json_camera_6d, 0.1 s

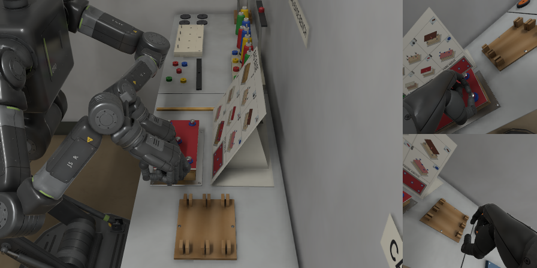R -80 108 999, 2 81 58, 100 0 -4, 15, tips 18 26 107, 17 68 108, 6 43 74, -10 40 66, -21 39 60. L -110 67 1265, 2 81 58, -100 0 4, 4, tips 18 -33 107, 19 -58 108, 6 -45 63, -10 -42 57, -22 -42 51. Base. Camera 862, -2 -81 -58
{"right": {"position": [-0.080, 0.108, 0.999], "rotation": [0.028, -0.583, 0.812, 0.999, -0.002, -0.036], "gripper": 0.015, "thumb": [0.018, 0.026, 0.107], "index": [0.017, 0.068, 0.108], "middle": [0.006, 0.043, 0.074], "ring": [-0.010, 0.040, 0.066], "little": [-0.021, 0.039, 0.060]}, "left": {"position": [-0.110, 0.067, 1.265], "rotation": [-0.033, 0.583, -0.812, -0.999, -0.003, 0.039], "gripper": 0.004, "thumb": [0.018, -0.033, 0.107], "index": [0.019, -0.058, 0.108], "middle": [0.006, -0.045, 0.063], "ring": [-0.010, -0.042, 0.057], "little": [-0.022, -0.042, 0.051]}, "base": [0.000, 0.000, 0.000]}

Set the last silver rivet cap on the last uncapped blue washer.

{"right": {"position": [-0.080, 0.108, 0.999], "rotation": [0.028, -0.584, 0.812, 0.999, -0.001, -0.036], "gripper": 0.015, "thumb": [0.018, 0.026, 0.107], "index": [0.017, 0.068, 0.108], "middle": [0.006, 0.044, 0.074], "ring": [-0.010, 0.040, 0.066], "little": [-0.021, 0.040, 0.059]}, "left": {"position": [-0.110, 0.072, 1.269], "rotation": [-0.033, 0.583, -0.812, -0.999, -0.003, 0.039], "gripper": 0.000, "thumb": [0.018, -0.038, 0.104], "index": [0.020, -0.052, 0.105], "middle": [0.006, -0.045, 0.063], "ring": [-0.011, -0.043, 0.056], "little": [-0.021, -0.041, 0.052]}, "base": [0.000, 0.000, 0.000]}
